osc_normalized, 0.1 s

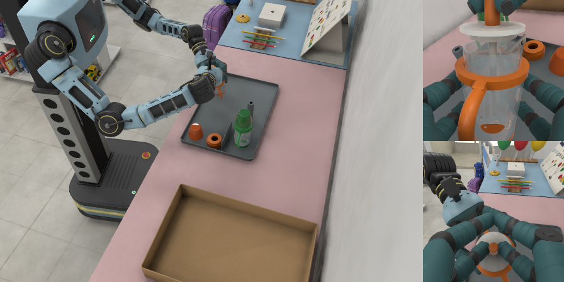R 553 -35 220, 5 93 -36, 100 -5 1, 0, tips 19 -5 131, 19 8 130, -19 11 132, -19 -11 132. L 553 1 122, 55 -71 -45, -84 -49 -25, 51, tips 19 32 130, 19 -35 131, -19 -34 131, -19 32 131. Base. Camera 707 -1052 1060, -11 63 -77, 99 15 -1

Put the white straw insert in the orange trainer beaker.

[0.001, -0.003, -0.008, 0.015, -0.004, 0.000, 1.00, 0.000, 0.000, 0.000, 0.000, 0.000, 0.000, 0.000, 0.000, 0.000, 0.000, 0.000, 0.000, 0.000, 0.000, 0.000, 0.000, 0.000, 0.000, 0.35, 0.000, 0.000, 0.000, 0.000, 0.000, 0.000, 0.000, 0.000, 0.000, 0.000, 0.000, 0.000, 0.000, 0.000, 0.000]
